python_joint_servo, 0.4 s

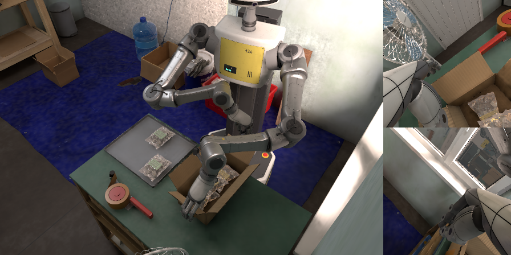R joints 62 24 -67 132 58 -72 22, 380 132 933, 0 0 -100, -3 100 0, 0, tips 18 44 134, 25 55 135, 6 54 135, -11 56 132. L joints 70 32 -55 74 60 -81 39, 781 113 941, -25 6 -97, -94 22 26, 104, tips 6 39 115, 25 -143 112, 6 -143 112, -12 -143 108. Torso joints 698. Base. Camera 1318 388 2003, -59 -33 -73, -47 88 -3
right.servo_j([1.075, 0.417, -1.166, 2.309, 1.012, -1.262, 0.379])
right.gripper.move(0.000)
right.move_thumb(0.018, 0.044, 0.134)
right.move_index(0.025, 0.055, 0.135)
right.move_middle(0.006, 0.054, 0.135)
right.move_ring(-0.011, 0.056, 0.132)
left.servo_j([1.229, 0.557, -0.964, 1.298, 1.040, -1.407, 0.673])
left.gripper.move(0.104)
left.move_thumb(0.006, 0.039, 0.115)
left.move_index(0.025, -0.143, 0.112)
left.move_middle(0.006, -0.143, 0.112)
left.move_ring(-0.012, -0.143, 0.108)
torso.move(0.698)
base.move(0.000, 0.000, 0.000)

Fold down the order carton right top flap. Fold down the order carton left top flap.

right.servo_j([1.098, 0.477, -1.116, 2.203, 1.130, -1.200, 0.233])
right.move_thumb(0.018, 0.047, 0.133)
right.move_index(0.024, 0.053, 0.135)
right.move_ring(-0.011, 0.056, 0.131)
left.servo_j([1.138, 0.680, -0.953, 1.597, 1.022, -1.466, 0.808])
left.move_thumb(0.006, 0.040, 0.114)
